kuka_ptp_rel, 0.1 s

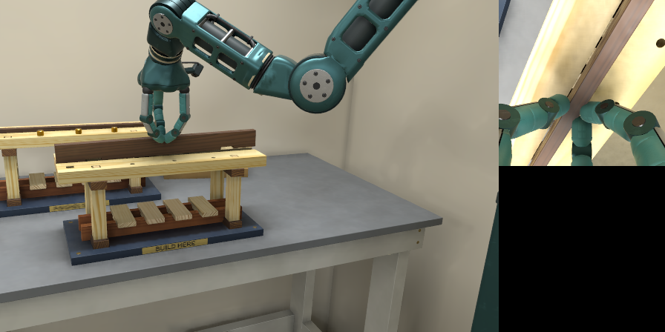R joints -33 27 93 -35 -92 -133, 517 200 210, 5 -3 -100, -91 40 -6, 8, tips 0 -22 153, 6 4 152, -7 4 151. Torso joints 812. Base. Camera -217 760 425, 64 -71 -28, -73 -68 5

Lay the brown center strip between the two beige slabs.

PTP_REL {A1 0.04, A2 -0.02, A3 -0.07, A4 0.03, A5 0.09, A6 0.02}
GRIP(0.0)
SET_middle({middle_x 0.0, middle_y -1.0, middle_z 0.8})
